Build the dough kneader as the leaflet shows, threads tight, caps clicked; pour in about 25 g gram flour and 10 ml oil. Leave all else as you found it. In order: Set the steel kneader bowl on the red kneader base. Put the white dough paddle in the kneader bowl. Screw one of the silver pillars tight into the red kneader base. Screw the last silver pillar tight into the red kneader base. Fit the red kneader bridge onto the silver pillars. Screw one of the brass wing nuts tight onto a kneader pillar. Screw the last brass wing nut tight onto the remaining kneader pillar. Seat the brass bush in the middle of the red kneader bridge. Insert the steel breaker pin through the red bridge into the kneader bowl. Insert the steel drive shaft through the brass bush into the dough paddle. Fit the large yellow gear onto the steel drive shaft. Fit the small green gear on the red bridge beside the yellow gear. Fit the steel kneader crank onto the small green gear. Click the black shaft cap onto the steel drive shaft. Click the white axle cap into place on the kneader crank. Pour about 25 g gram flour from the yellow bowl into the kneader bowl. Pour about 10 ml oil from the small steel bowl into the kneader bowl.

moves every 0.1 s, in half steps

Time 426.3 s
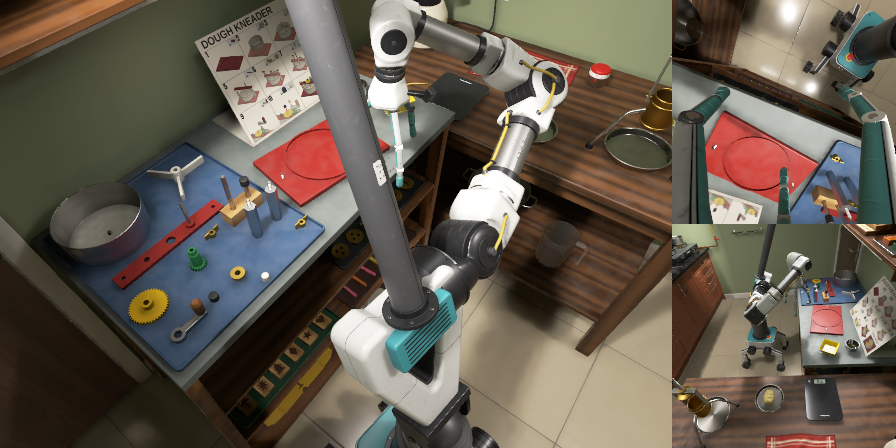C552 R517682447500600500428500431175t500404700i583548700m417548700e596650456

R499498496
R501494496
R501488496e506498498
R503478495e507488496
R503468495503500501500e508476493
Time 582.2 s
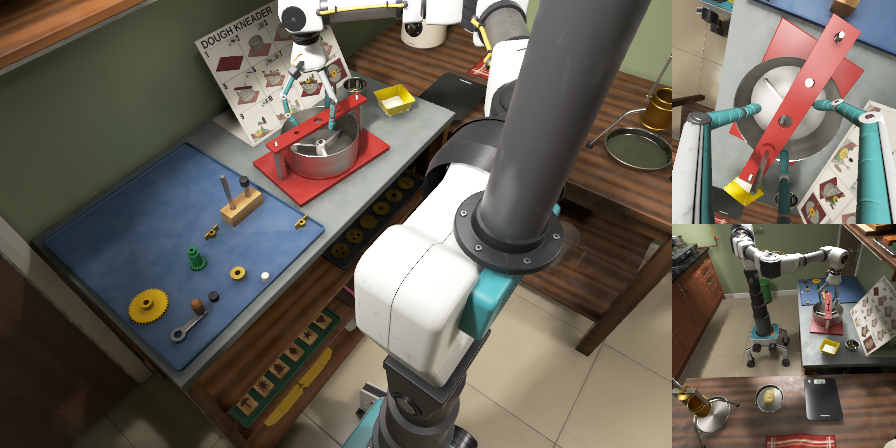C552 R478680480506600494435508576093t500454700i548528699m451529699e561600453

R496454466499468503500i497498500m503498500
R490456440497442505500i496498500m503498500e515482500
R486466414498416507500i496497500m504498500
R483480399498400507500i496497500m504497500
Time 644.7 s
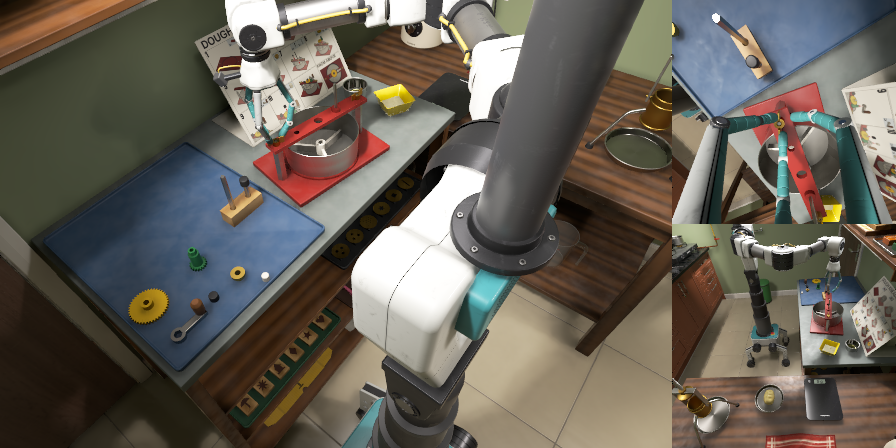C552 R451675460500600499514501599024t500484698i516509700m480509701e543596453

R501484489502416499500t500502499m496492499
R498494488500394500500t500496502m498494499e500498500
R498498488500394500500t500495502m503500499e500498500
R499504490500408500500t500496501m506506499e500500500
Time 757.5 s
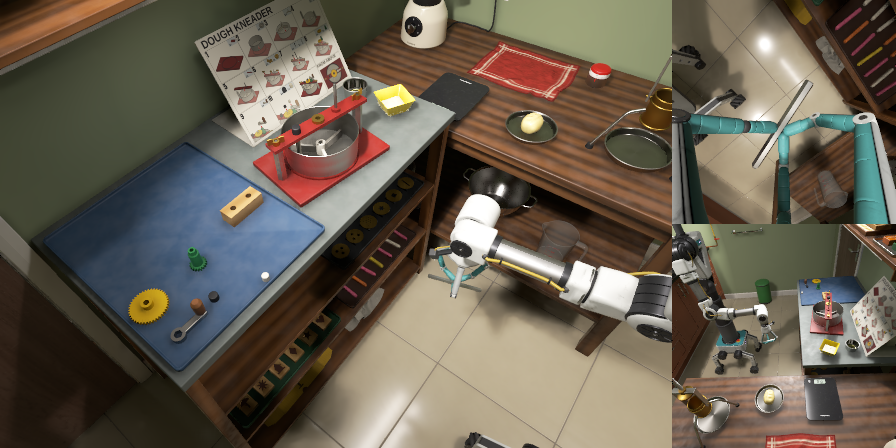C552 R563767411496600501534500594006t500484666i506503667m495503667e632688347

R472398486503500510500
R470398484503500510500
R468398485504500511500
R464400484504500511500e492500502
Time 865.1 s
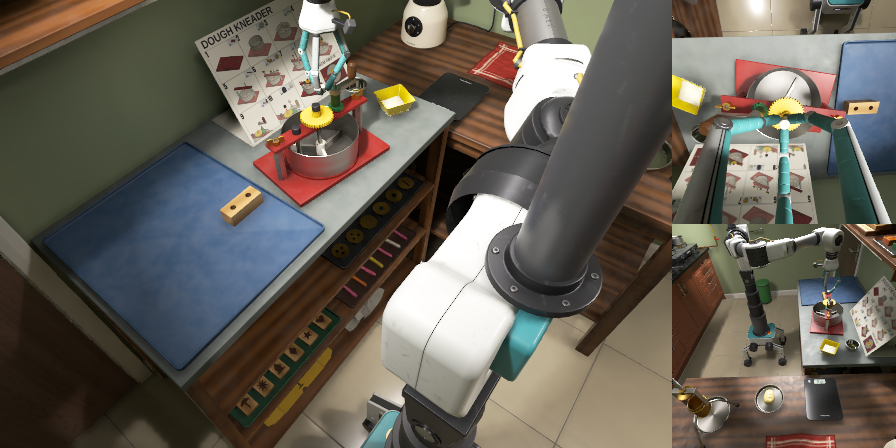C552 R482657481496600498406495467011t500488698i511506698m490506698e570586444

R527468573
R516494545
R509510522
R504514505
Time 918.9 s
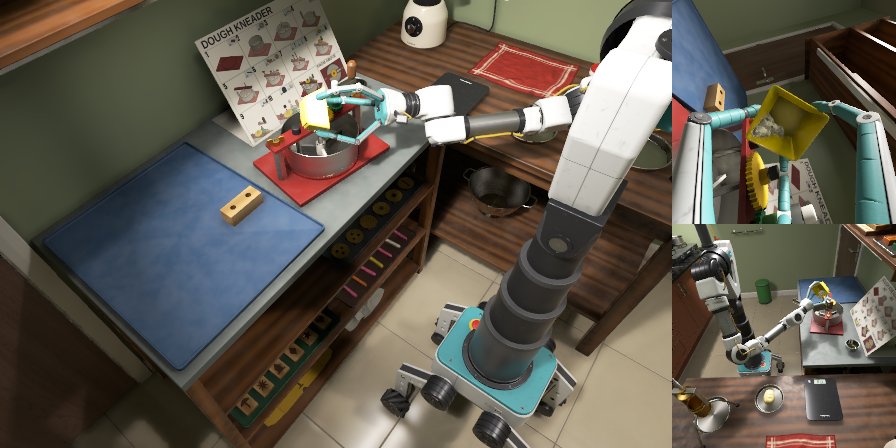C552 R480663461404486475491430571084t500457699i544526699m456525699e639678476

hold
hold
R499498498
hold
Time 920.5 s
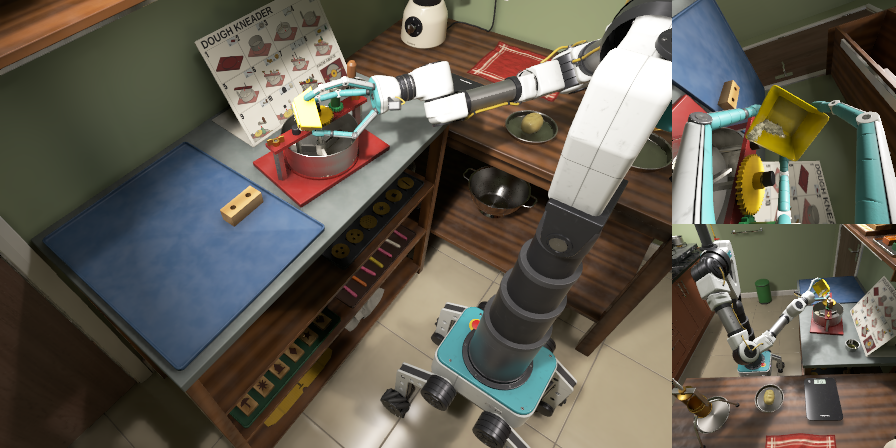C552 R476661460404507474477430567084t500457699i545526699m456525699e632661498

R477496495513500450500
R477500493513500450500
R478502490513500450500
R476500491515498449500
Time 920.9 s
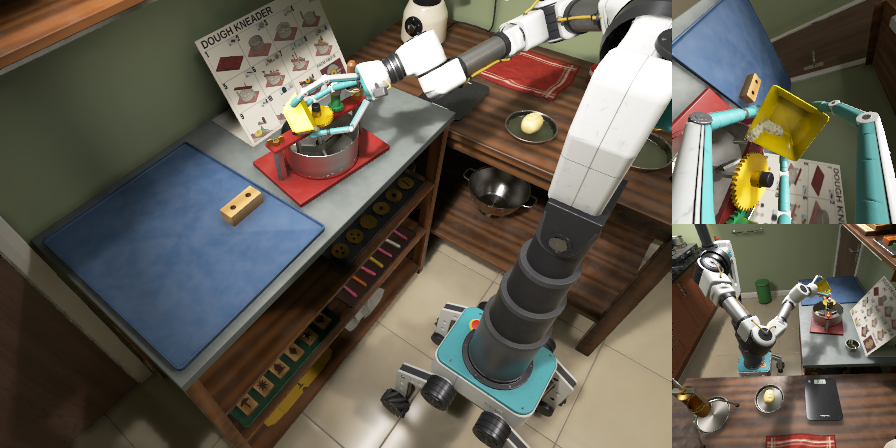C552 R472663459411539477456436562084t500457699i545526699m456525699e618637513

R476500491515498449500
R476496491515498449500
R478492490513500448500
R478488490513500448500t500505499
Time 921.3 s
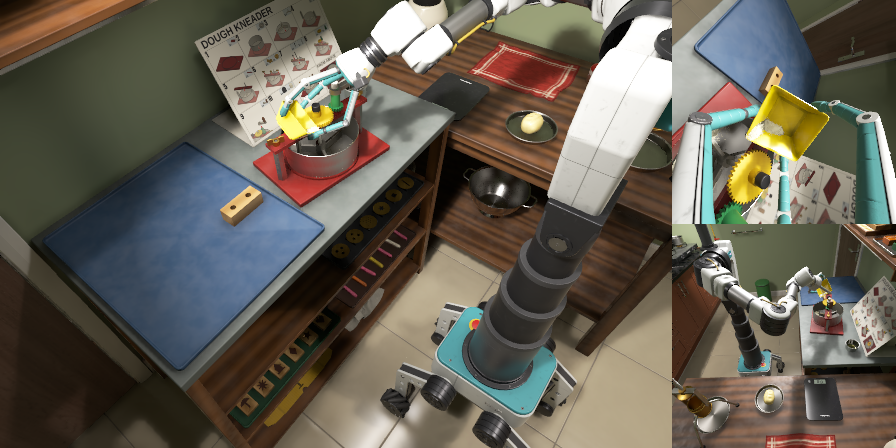C552 R468665458426564480438446557084t500457699i545526699m456525699e601616518

R480484490513500450500
R491482490511498457500e423400480
R510478493510496472500
R540468500511492482500
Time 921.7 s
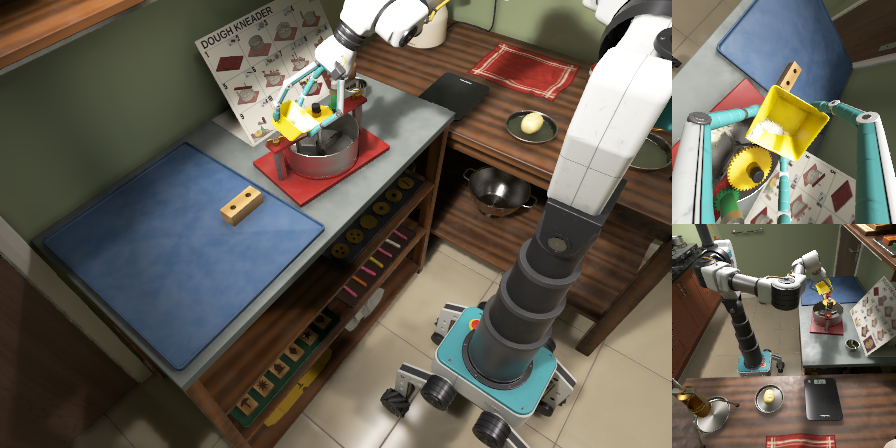C552 R467664458444581484426459553084t500457699i545526699m456525699e587599515

R574456508513488488500
R598442517515482489500
R614440529517478488500
R620444540517476486500e593440523
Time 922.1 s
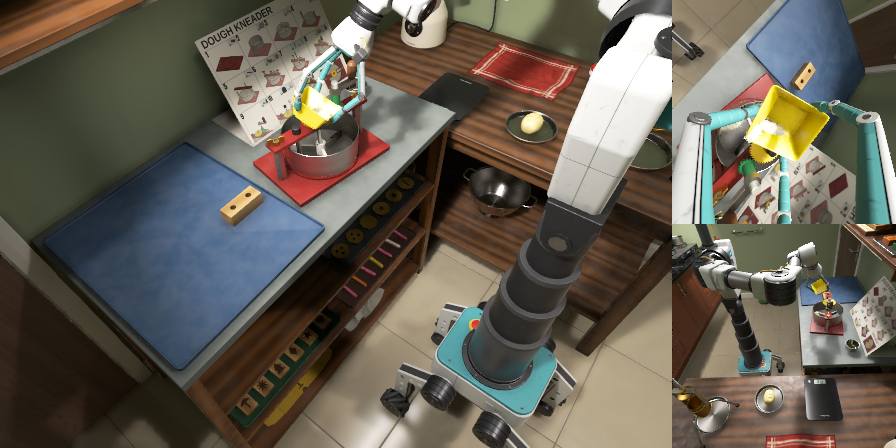C552 R482657461451586487419460543084t500457699i545526699m456525699e596591518

R618452555518474484500
R612464570518474484500
R606474582516474484500
R600484592515474483500m517494498
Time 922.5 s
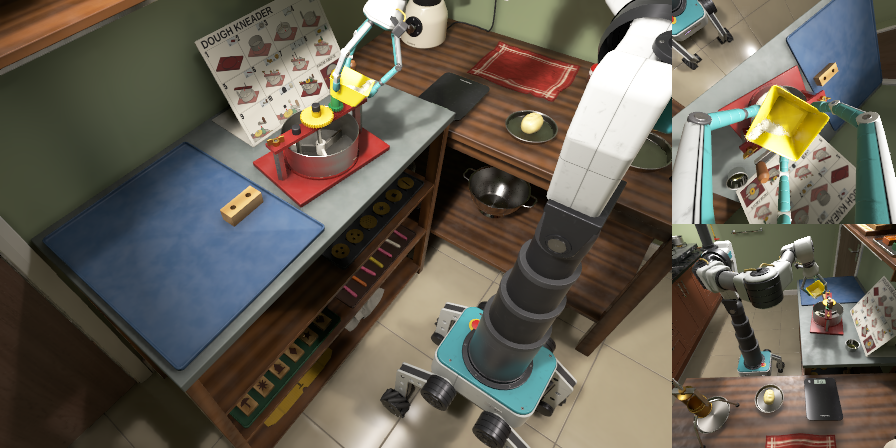C552 R502650472460591489411464527084t500457699i545526699m456525699e612584521

R596492600514474483500e599490507
R591500603514474483500
R587508605514474483500
R581524604514472483500
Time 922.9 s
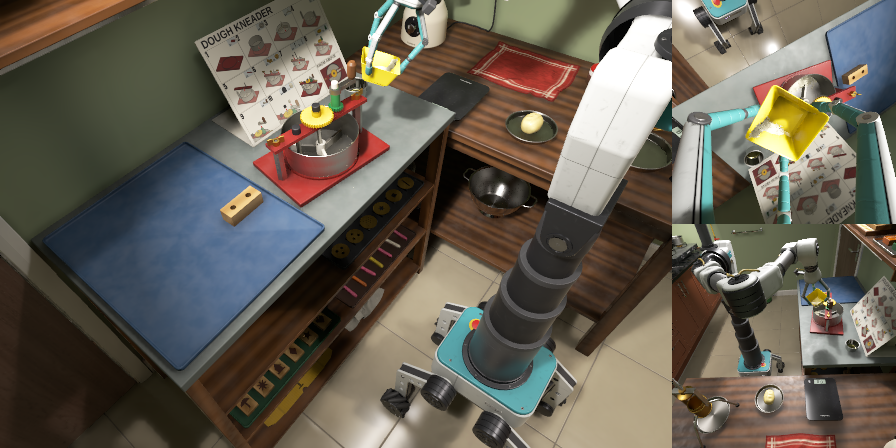C552 R516650487468594491406469512084t500457699i545526699m456525699e628583522

R569542606515472483500
R555564602513470481500e532524501
R538584595513470481500e507526502
R523602585511470482500e489528504
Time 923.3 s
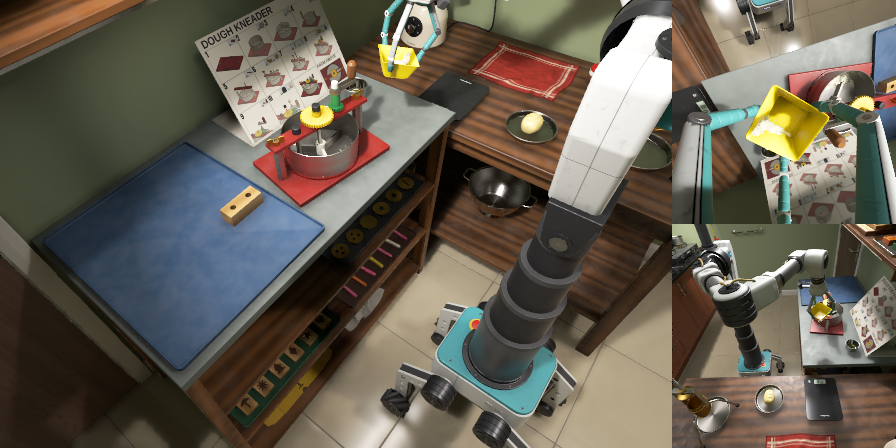C552 R529660507480598493402480492084t500457699i545526699m456525699e634587522

R509614575512472484500e472532505
R500622567510472484500e458534505
R497624564510474484500
R495620563508474485500
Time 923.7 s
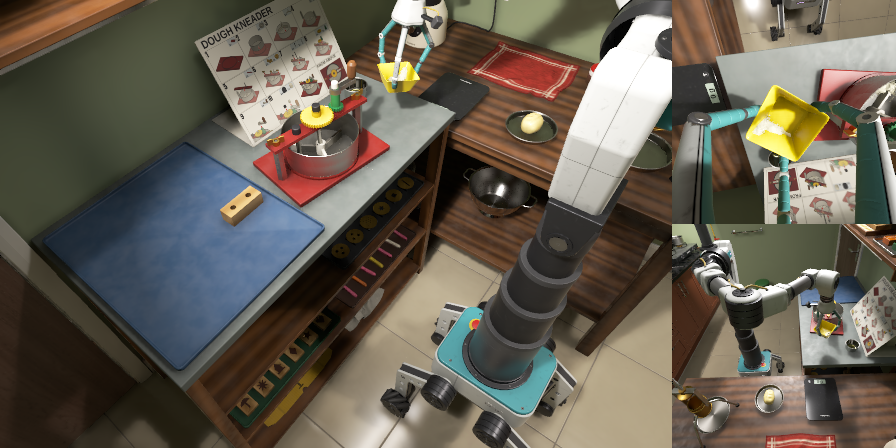C552 R531680520491599496404490475084t500457699i545526699m456525699e628592523

R495616556508476485500
R496600547507480489500
R497580530506486492500
R499558517i482495499
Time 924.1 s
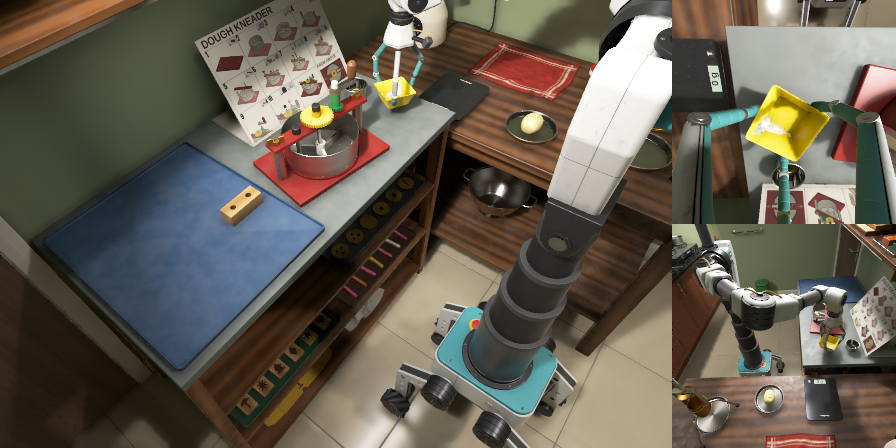C552 R530698529499600498407498464084t500457699i545526699m456525699e619599523

R499542504e485516498
R500530500m517495498e491510499
R501520497
R501510497i483494498
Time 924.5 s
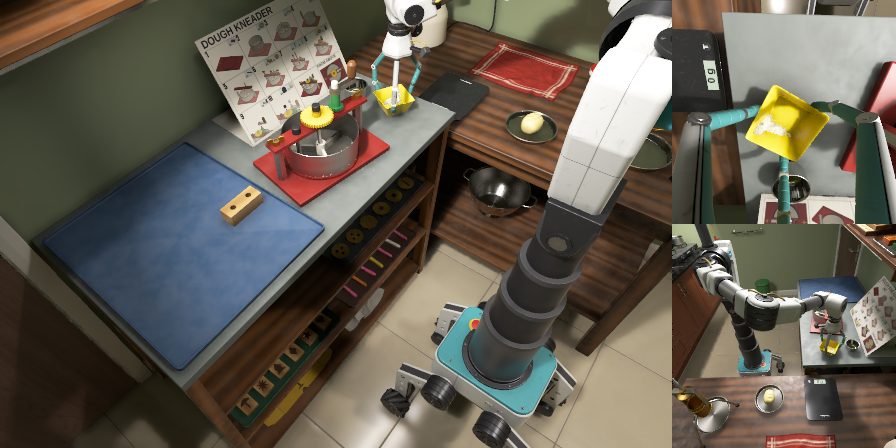C552 R530705530500600499407499462084t500458699i544526700m456525699e617601522

hold
Rt500504500i482494498m518494498
hold
hold
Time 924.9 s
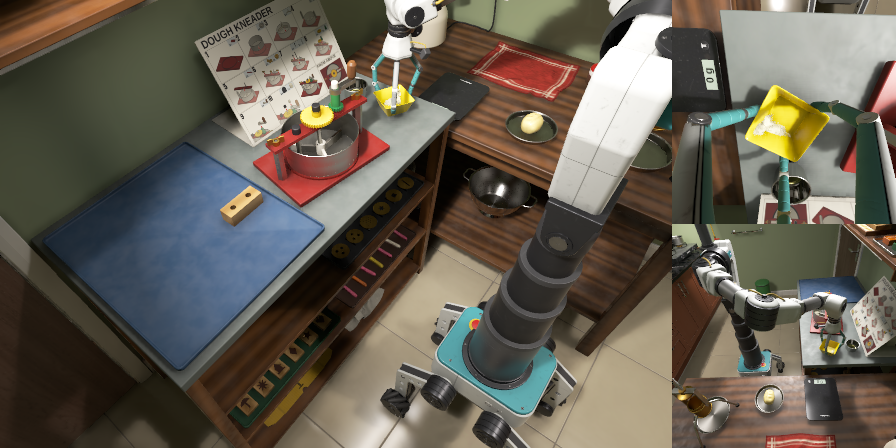C552 R530705530499600499407499462083t500458699i544526699m457525699e617601522

Ri483495499
Rm517495498
hold
hold
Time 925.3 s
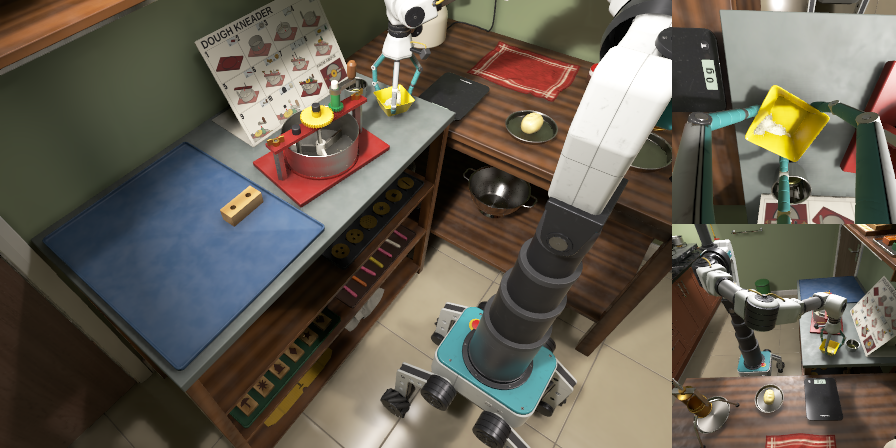C552 R530705530499600499407499462083t500458699i544526699m457525699e617601522

hold
hold
hold
hold
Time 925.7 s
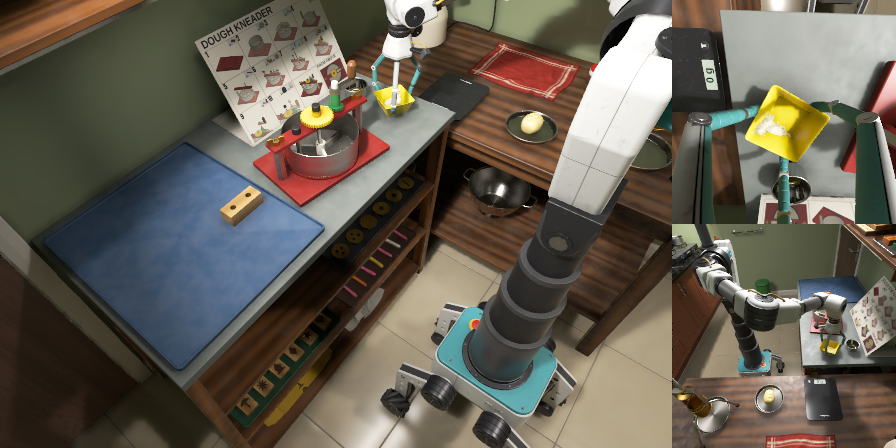C552 R530705530499600499407499462082t500458699i544526699m457525699e617601522

hold
hold
hold
hold
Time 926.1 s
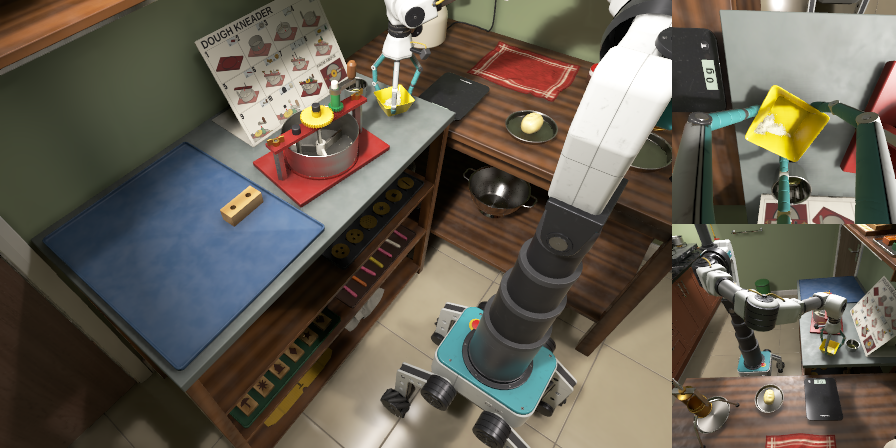C552 R530705530499600499407499462082t500458699i544526699m457525699e617601522

hold
hold
hold
hold
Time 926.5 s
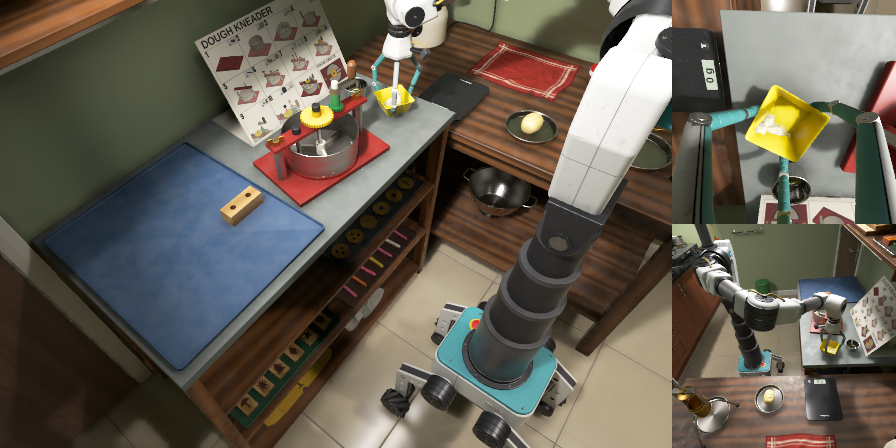C552 R530705530499600499407499462082t500458699i544526699m457525699e617601522

hold
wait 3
Rt500502500i489497499m510497499
Rt500501500i498499500m502499500
Rt500499500i501500500m499500500
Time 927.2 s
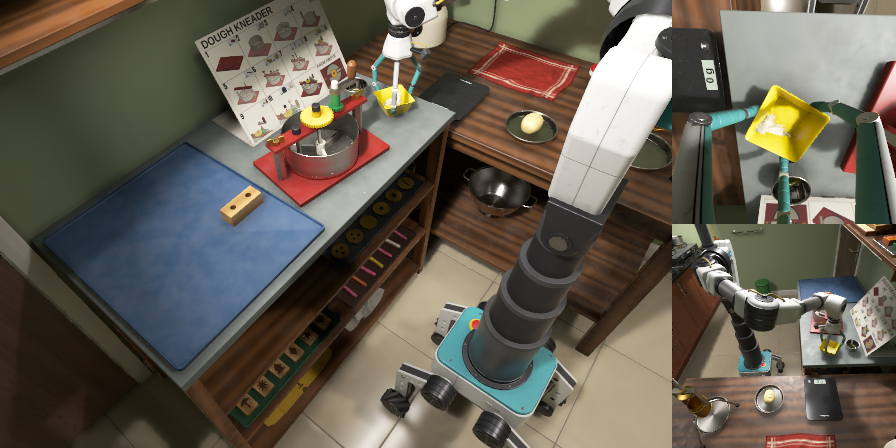C552 R530705530499600499407499462083t500458699i544526699m456525699e617601522

Rt500498500i501501500m499501500
Rt500497500i502501500m499501500
Rt500497500i502502500m498502500
Rt500490500i506504500m494504500
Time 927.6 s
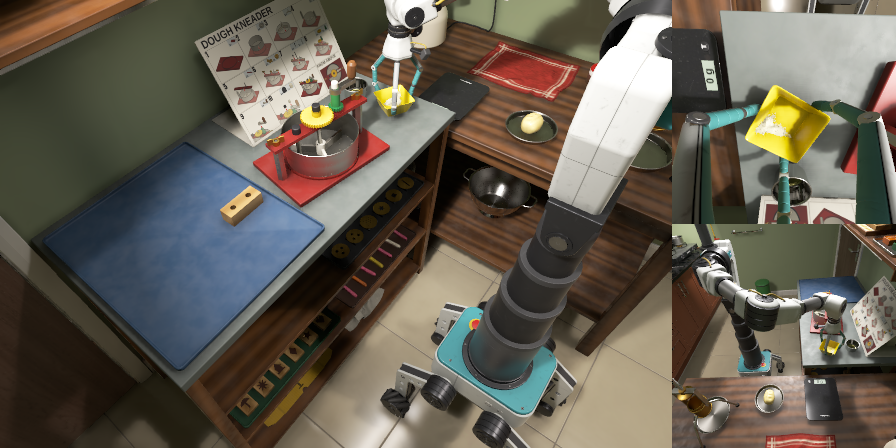C552 R530706530499600499407499462090t500454699i547527699m454527699e617601522

Rt500484500i510506500m490506500
Rt500482500i513507500m487507500
Rt500487500i510506500m490506500
Ri504502500m496503500
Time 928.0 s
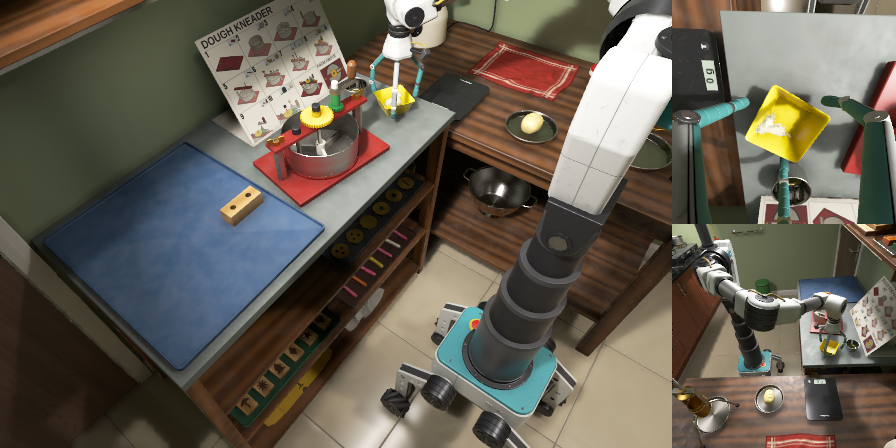C552 R530706530499600499407499462125t500433699i561535700m440535699e617601522

Ri499500500m500500501
R499492498i498499500
R499478498m501499500
R497460499500502500500
R490442503500508500500
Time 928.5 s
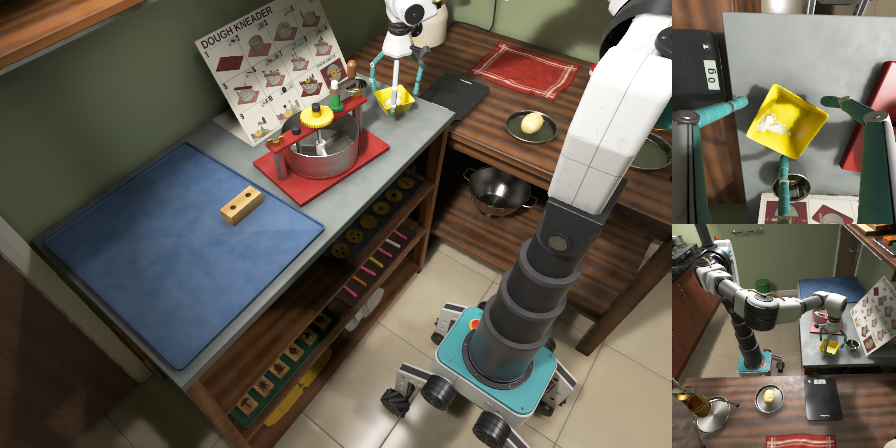C552 R530703530499600499407499463123t500432699i560535700m441534699e617600522

R473434515500524500500
R442442535500552500500
R414454552500576500500e410488488
R393466565500594500500e386494479
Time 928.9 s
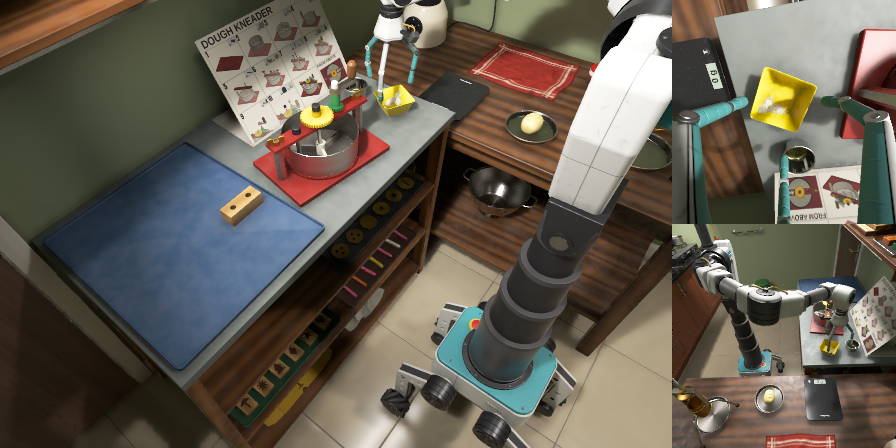C552 R523694535499600499401499485123t500432699i559535700m441534699e611597522

R389470566502598499500e373498471
R400478561502590499500
R420492546502572499500
R451512530503546501500
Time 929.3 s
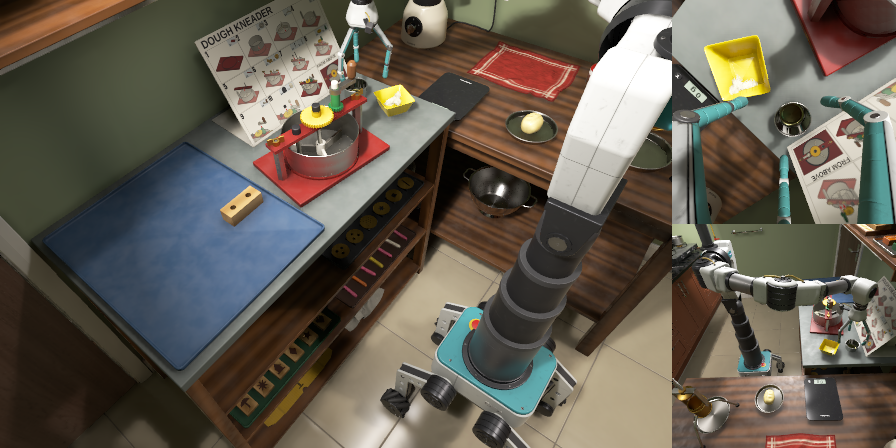C552 R505691546500600499407500537124t500432699i559535700m441534699e591598517

R476522516503524501500
R493520504
R498510501
hold
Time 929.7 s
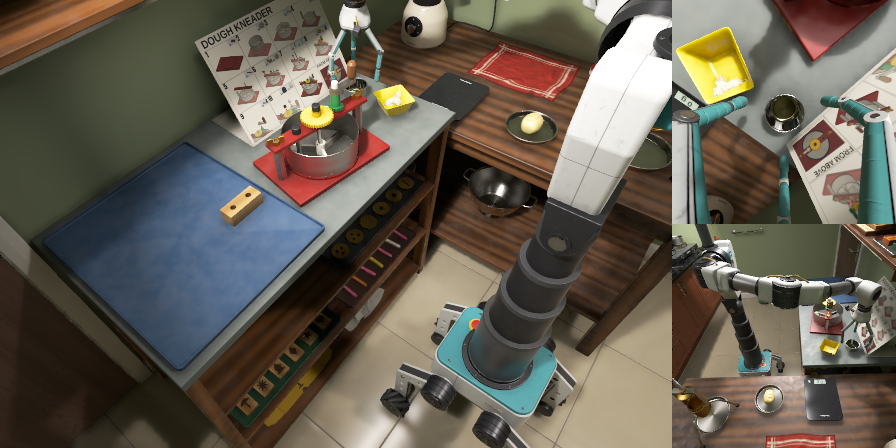C552 R502694548499600500411500547124t500432699i559535700m441534699e587600515

hold
hold
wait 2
Rt500505500i496498500m504498500
Rt500511500i491495500m509495500
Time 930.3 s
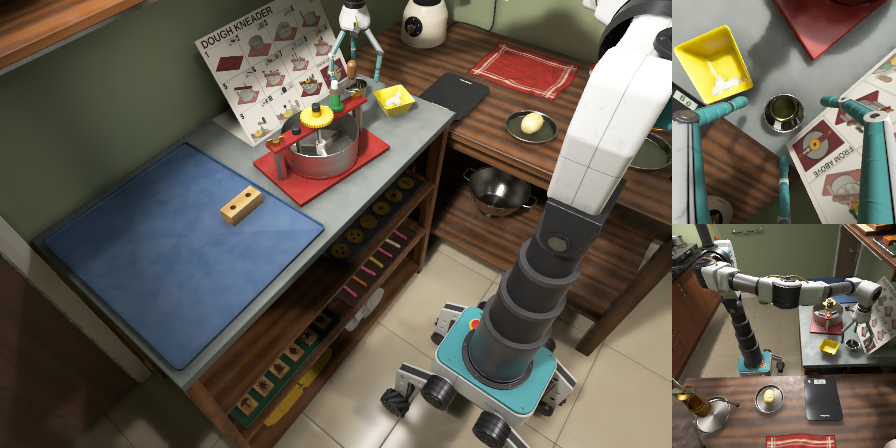C552 R502694549499600500411499546121t500434699i558534699m442533699e587600515

Rt500513500i490494500m511494500
Rt500506500i490494500m509495500
Rt500505500i496497500
Rt500502500i499499500m501499500
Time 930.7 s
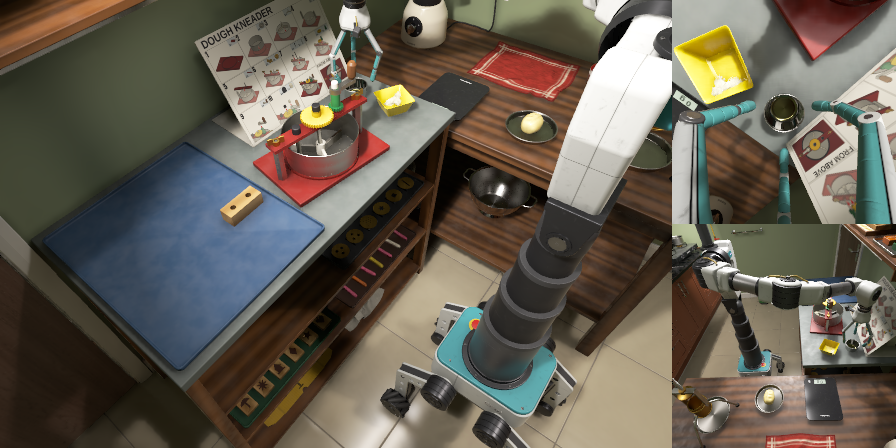C552 R502694549499600500411499546096t500445699i547527699m453527699e587600515

Rt500507500i494497500m506496500
Rt500501500i499499500m501499500
R501502496i499500500
R500512494
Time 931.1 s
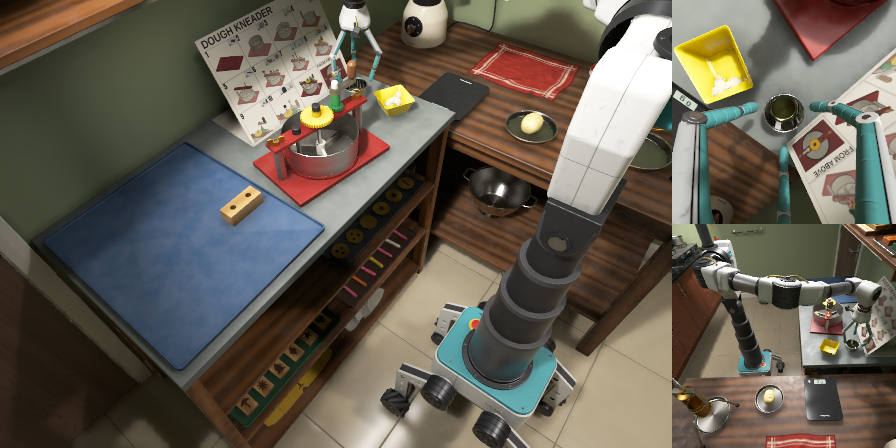C552 R502694549499600500411499546089t500449699i544526699m456525699e587600515

R501528491
R501544491
R501552491
R500546494
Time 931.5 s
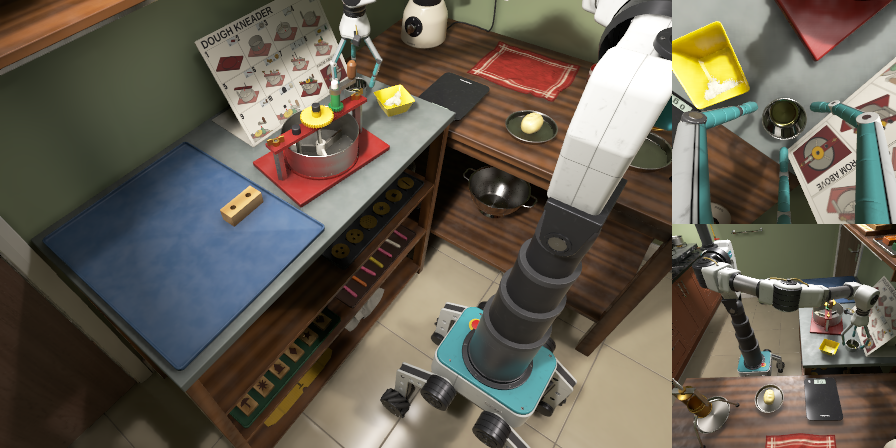C552 R502701548499600500411499546090t500448699i544526699m455526699e586604514

R501532496e489518493
R499516498e487508493
R501504497
hold
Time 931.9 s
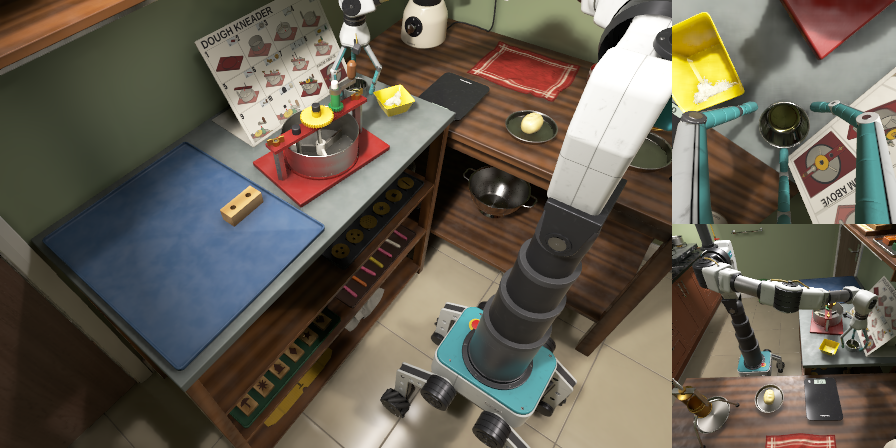C552 R502705548499600500411499546090t500448699i544526699m455526699e585606513

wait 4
R501496496
hold
hold
hold
Rt500505500i496497500m504498500
Rt500510500i491495500m509495500
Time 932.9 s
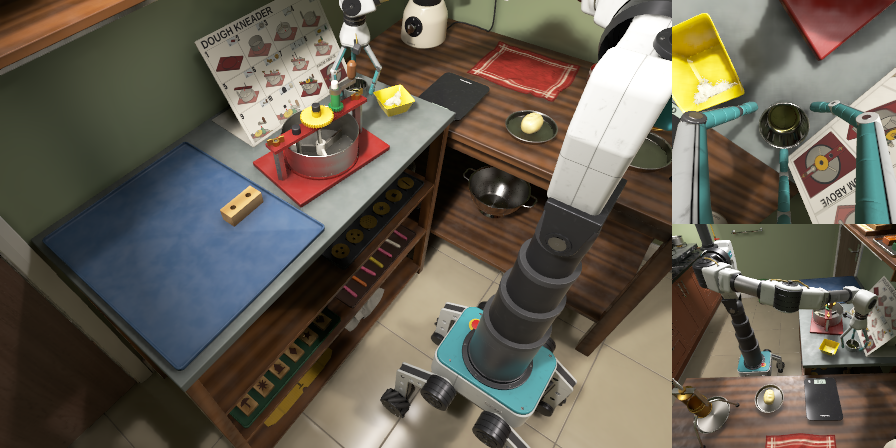C552 R502705548499600500411499546088t500450699i543525699m456525699e585605513

Rt500512500i490494500m511494500
Rt500512500i490494500m510494500
Rt500512500i490494500m510494500
Rt500501500i498499500m502499500
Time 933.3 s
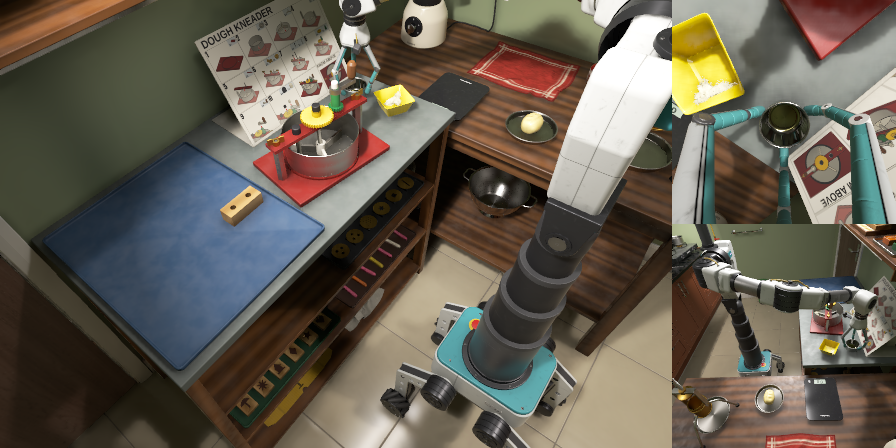C552 R502705548499600500411499546066t500462700i534520700m465520700e585605513

Rt500504499i493495498m508495498
Rt500509498i487492497m513491497
Rt500511498i485492497m515491497
Rt500511498
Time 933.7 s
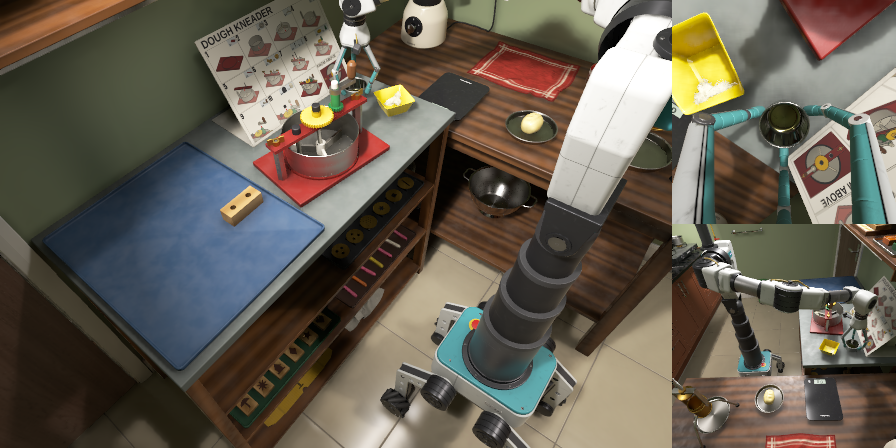C552 R502705548499600500411499546065t500462699i533519700m466520699e585605513

R501490496
R501478497i486492497
R500458494
R497438484
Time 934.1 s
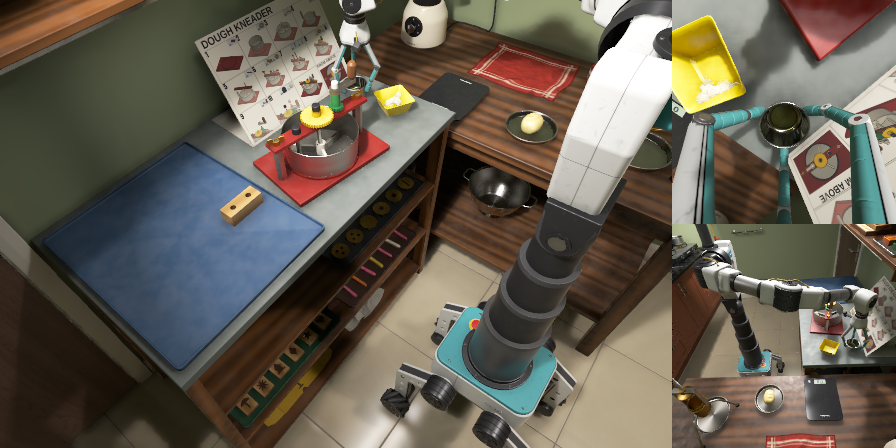C552 R502703548499600500411499546064t500462699i533520700m466520699e585604514

R499422465
R509412441500502500500
R523406421e555444522
R543408411
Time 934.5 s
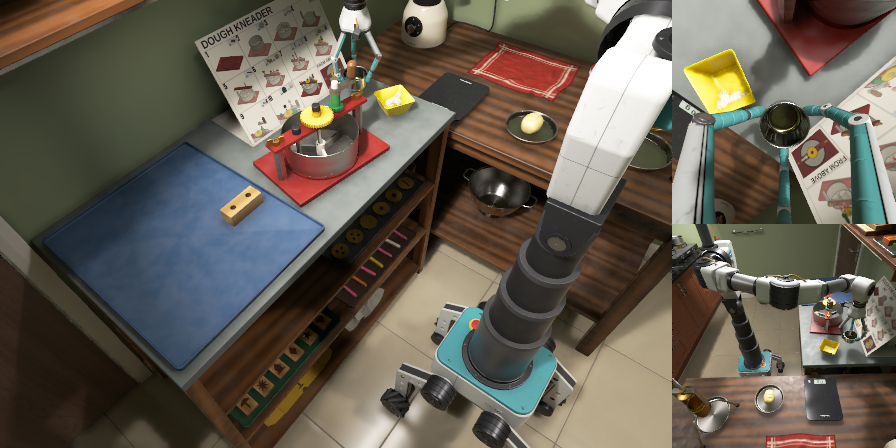C552 R503690540499600500412499547064t500462699i533520700m466520699e591597517

R559412408
R567416407497502499500
R567418407e576460516
R566418404e566458511
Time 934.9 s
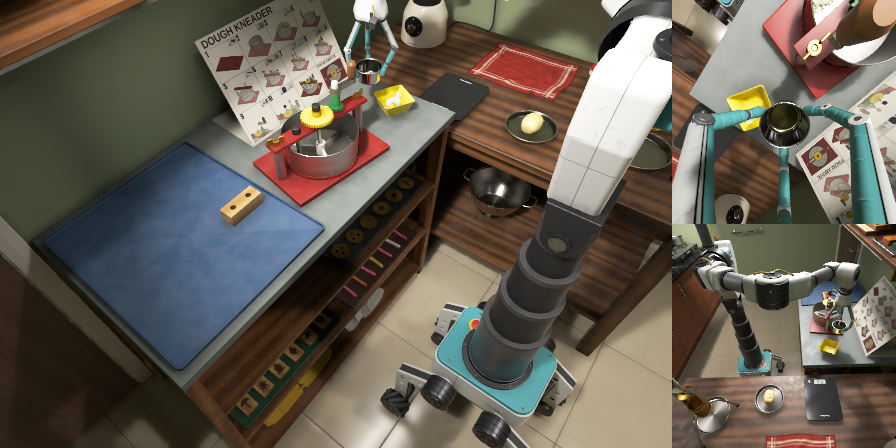C552 R513676525499600500412499548064t500462699i533520700m466520699e605589520

R556424398e554460506
R540434387499502498500
R515448380
R479466374
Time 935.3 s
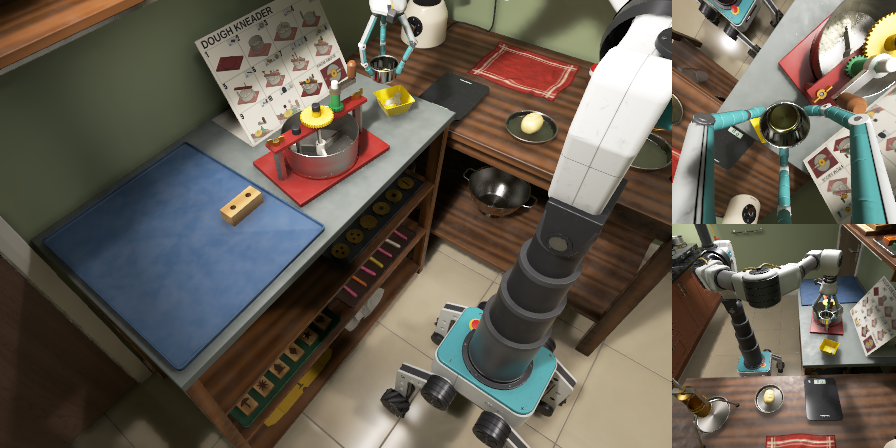C552 R520665508498600501412498548064t500462699i533520700m466520699e611582521

R452482375e432482484
R432492379
R425494381498502501500
R423496382
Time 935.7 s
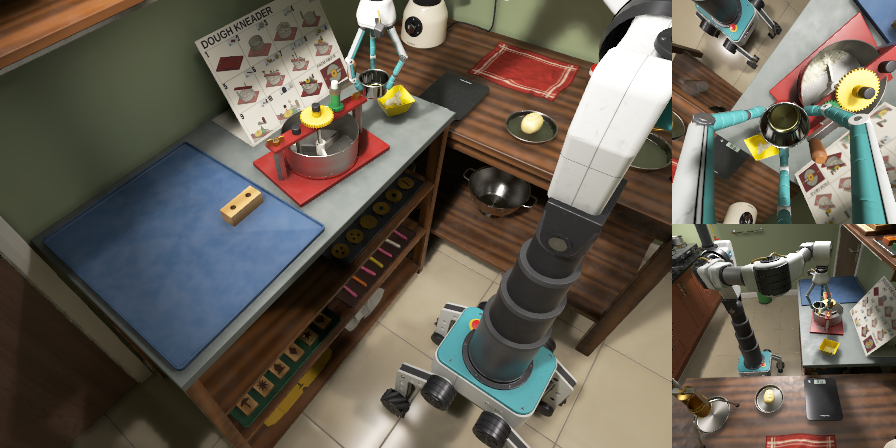C552 R513663490499600500413499549064t500462699i533520700m466520699e597580517

R420496385e399498460
R414498393500502500500e395496451
R401498405e392494442
R391498419
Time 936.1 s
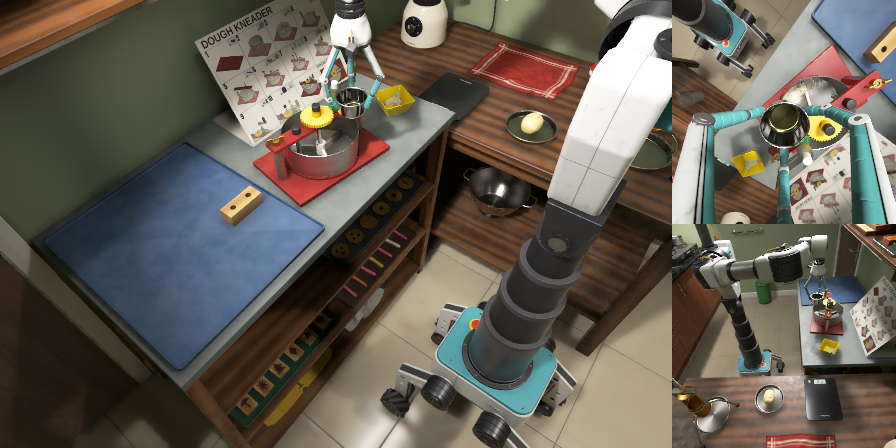C552 R499662472499600500413499550064t500462699i533520700m466520699e579579509

R383500434
R385500448
R398502461501502502500
R426504473
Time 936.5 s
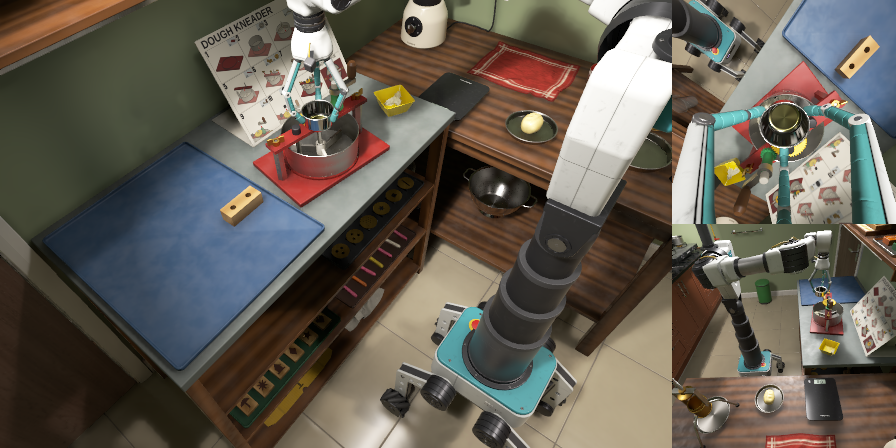C552 R477663461500600500414500550064t500462699i533520700m466520699e562581497

R455504483
R481502491
R492500496
R499500498
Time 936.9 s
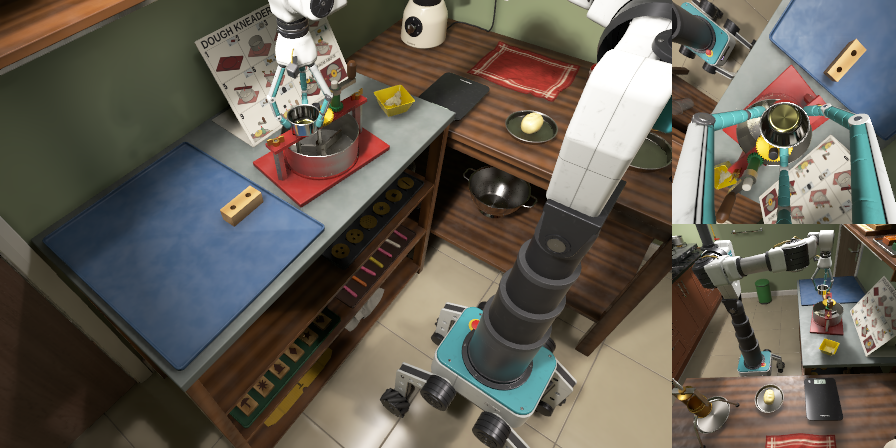C552 R471664459499600500414499551064t500462699i533520700m466520699e557582493

hold
Ri485493497
hold
hold
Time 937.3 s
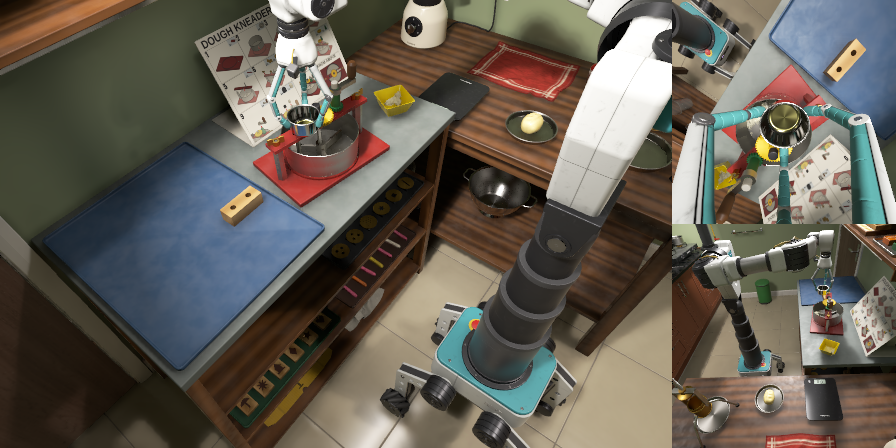C552 R471664459499600500414499551064t500462699i533520700m466520700e557582493

R503496495498500507500
R503496495495500516500
R505496496492500528500
R508498500491500537500e572510563
